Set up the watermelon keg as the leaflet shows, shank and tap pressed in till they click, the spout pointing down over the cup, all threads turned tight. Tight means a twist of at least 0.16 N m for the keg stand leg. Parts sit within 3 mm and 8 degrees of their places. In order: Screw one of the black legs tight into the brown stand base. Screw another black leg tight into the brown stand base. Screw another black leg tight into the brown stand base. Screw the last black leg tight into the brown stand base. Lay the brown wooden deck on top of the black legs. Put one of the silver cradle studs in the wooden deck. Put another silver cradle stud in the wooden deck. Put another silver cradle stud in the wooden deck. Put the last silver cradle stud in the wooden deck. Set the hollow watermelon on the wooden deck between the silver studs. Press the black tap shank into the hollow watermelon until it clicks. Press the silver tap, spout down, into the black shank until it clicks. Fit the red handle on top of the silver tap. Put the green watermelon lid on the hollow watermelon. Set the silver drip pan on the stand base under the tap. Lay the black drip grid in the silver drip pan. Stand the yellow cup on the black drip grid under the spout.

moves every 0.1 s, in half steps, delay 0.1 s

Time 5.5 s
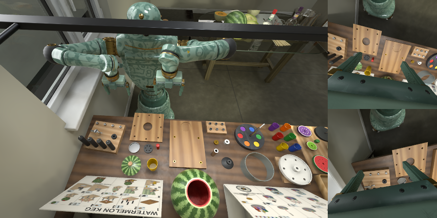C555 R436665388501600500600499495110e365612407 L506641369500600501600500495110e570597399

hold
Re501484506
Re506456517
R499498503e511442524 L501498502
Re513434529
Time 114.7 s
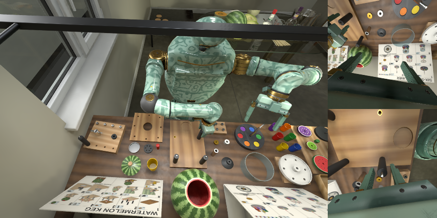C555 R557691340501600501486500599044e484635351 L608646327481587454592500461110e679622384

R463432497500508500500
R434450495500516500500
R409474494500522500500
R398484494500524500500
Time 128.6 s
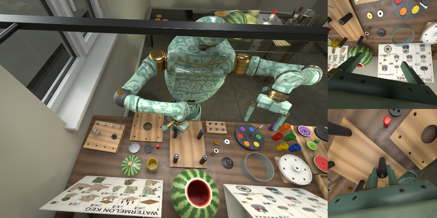C555 R520694341501600500437500578025e450645363 L608645327481587454592500461110e679622384

R502498499499608498500
R502498499499608498500
R502498499499608498500
R503498501499602498500
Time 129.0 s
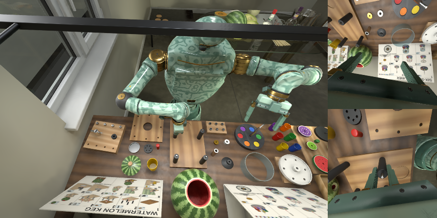C555 R520694341501600501516499599025e451651363 L608645327481587454592500461110e679622384

R503498501499562498500
R503498501499520498500
hold
hold
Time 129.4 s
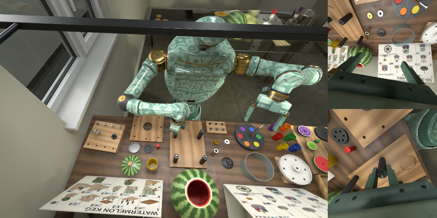C555 R520694341501600501543499590025e451653364 L608645327481587454592500461110e679622384

R503498501499500498510
hold
hold
hold
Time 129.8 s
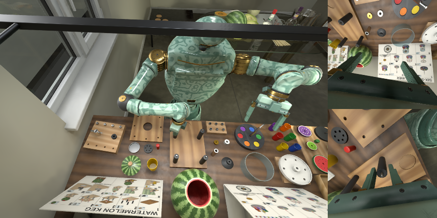C555 R520694341501600500543499590035e452654364 L608646327481587454592500461110e679622384

R498500501500474500500
R500498500500432500500
R500498500498404501500
R498498501498394501500
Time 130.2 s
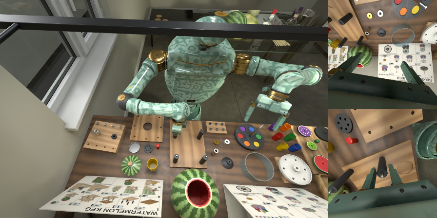C555 R520694341501600500500500600035e451650363 L608646327481587454592500461110e679622384

R499500503500394500500
R501500502500394500500
R500498500500394500500
R498498501500396500500
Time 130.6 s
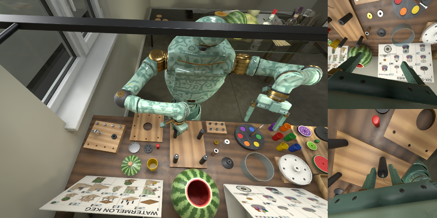C555 R520694341501600500427501568035e450643363 L608646327481587454592500461110e679622384

R499498503500396500500
R501498502500394500500
R500498500500394500500
R500500500500396500500
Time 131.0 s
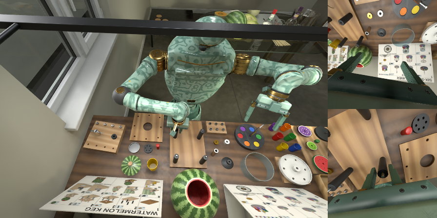C555 R520694341501600500400501493035e450637363 L608646327481587454592500461110e679622384

R498500501499396498500
R498498501499394498500
R501498502500394500500
R501498502500394500500
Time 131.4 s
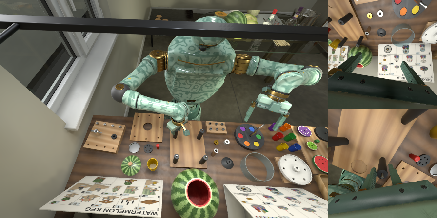C555 R520694341501600500436501423035e450632363 L608645327481587454592500461110e679622384

R500498500500394500500
R498498501498396501500
R499500503500396500500
R501500502500394500500
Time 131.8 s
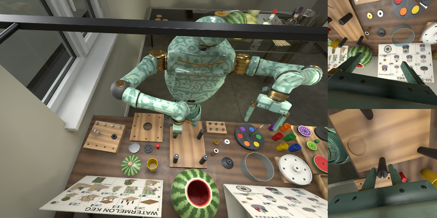C555 R520694341501600500512500401035e451627363 L608645327481587454592500461110e679622384

R500498500499394498500
R500498500500394500500
R498498501500420500500
R500498500500462500500
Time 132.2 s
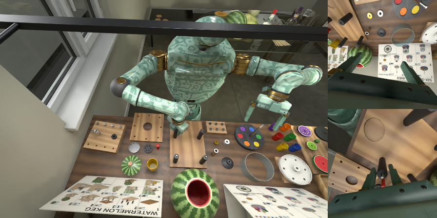C555 R520694341501600500576499435035e451623363 L608645327481587454592500461110e679622384

hold
hold
R499500503500502500479
hold
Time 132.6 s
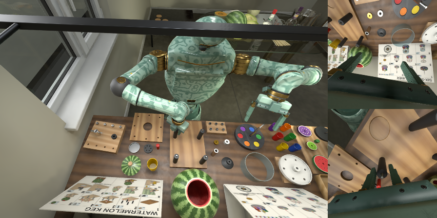C555 R520694341501600500579499438027e451623363 L608646327481587454592500461110e679622384

hold
hold
R500500500500524500500
R500500500500566500500
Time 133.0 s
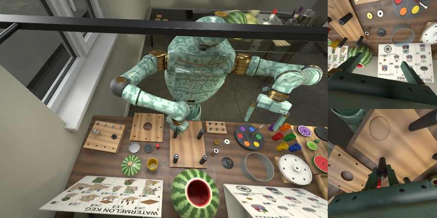C555 R520694341501600500574499433025e451624363 L608645327481587454592500461110e679622384

R500500500500594500500
R500498500500604500500
R501498502500604500500
R501498502500604500500
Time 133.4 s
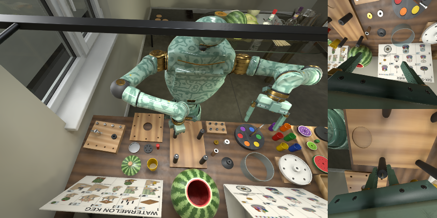C555 R520694341501600500507500400025e450627363 L608646327481587454592500461110e679622384

R501498502502604499500
R501498502502604499500
R501498502500604500500
R501498502502604499500
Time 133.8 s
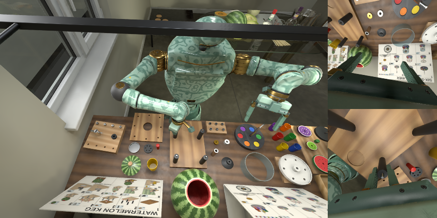C555 R520694341501600500433500426025e450632363 L608645327481587454592500461110e679622384

R501498502502604499500
R501498502500604500500
R503498501499604498500
R503498501501604497500
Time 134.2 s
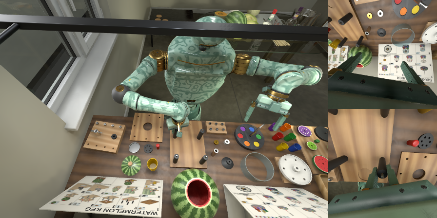C555 R520694341501600500400501497025e450637363 L608645327481587454592500461110e679622384

R503498501499604498500
R503498501499604498500
R503498501499604498500
R503498501499604498500
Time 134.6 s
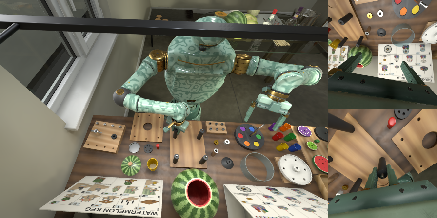C555 R519694341501600500429500570025e450643363 L608645327481587454592500461110e679622384

R503498501499602498500
R503498501499602498500
R504498500499604498500
R504496500499604498500
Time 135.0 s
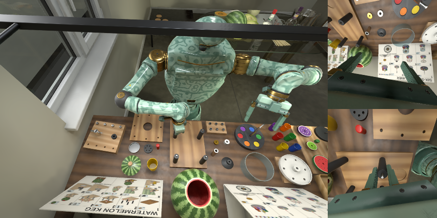C555 R519694341501600501501499600025e450649363 L608645327481587454592500461110e679622384

R504496500499604498500
R504496500499604498500
R504496498499580498500
R502496499499536498500
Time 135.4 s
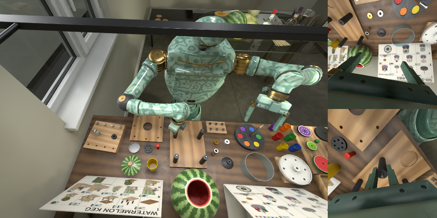C555 R519694342501600501567499574025e452655364 L608645327481587454592500461110e679622384

R502496499497508499500
hold
hold
R504496498497498499510
hold
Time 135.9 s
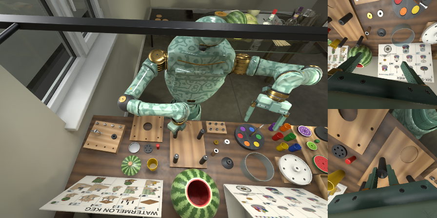C555 R519694342501600501570499571025e452655364 L608645327481587454592500461110e679622384

hold
hold
R499500503500476500500
R499500503500434500500
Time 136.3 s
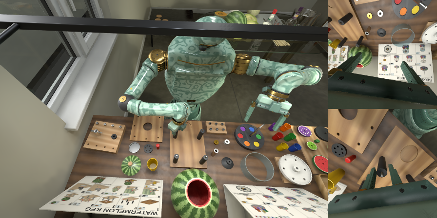C555 R520694341501600500568499573035e452654364 L608646327481587454592500461110e679622384

R500498500500406500500
R498500501500398500500
R498500501500396500500
R501498502500396500500
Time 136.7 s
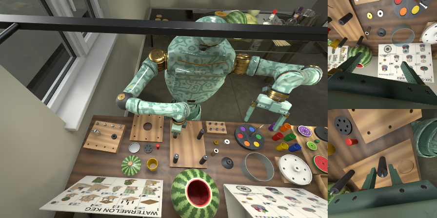C555 R520694341501600500504500600035e450648363 L608646327481587454592500461110e679622384

R501498502500398500500
R498498501500398500500
R498498501500396500500
R501500502500396500500
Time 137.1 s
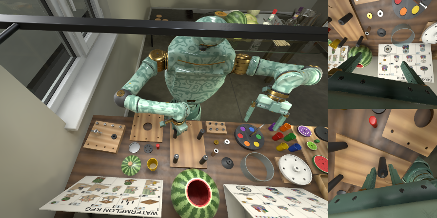C555 R520694341501600500431501572035e450642363 L608646327481587454592500461110e679622384

R501500502500396500500
R500498500500398500500
R498498501499398498500
R498498501499396498500
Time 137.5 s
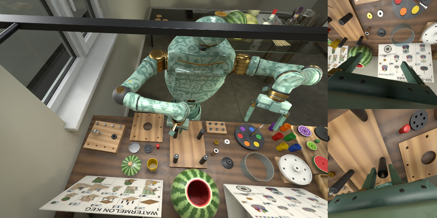C555 R520694341501600501400501501035e450636363 L608646327481587454592500461110e679622384

R500498500498396501500
R501498502498398501500
R499500503500398500500
R498500501500396500500
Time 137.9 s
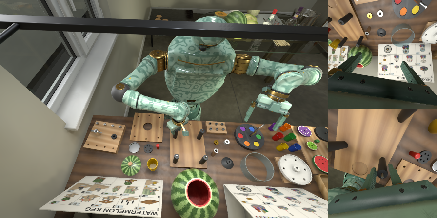C555 R520694341501600500429501429035e450631363 L608646327481587454592500461110e679622384

R500498500500396500500
R501498502500396500500
R501498502500396500500
R500498500500398500500
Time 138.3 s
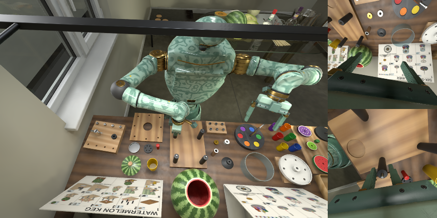C555 R520694341501600500502500400035e451626363 L608646327481587454592500461110e679622384

R498498501500398500500
R498498501500396500500
R500500500500420500500
R501500502500464500500
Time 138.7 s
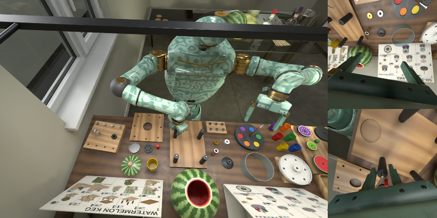C555 R520694341501600500571499430035e451623363 L608645327481587454592500461110e679622384

hold
R500498500500500500500
R500498500500500500479
hold
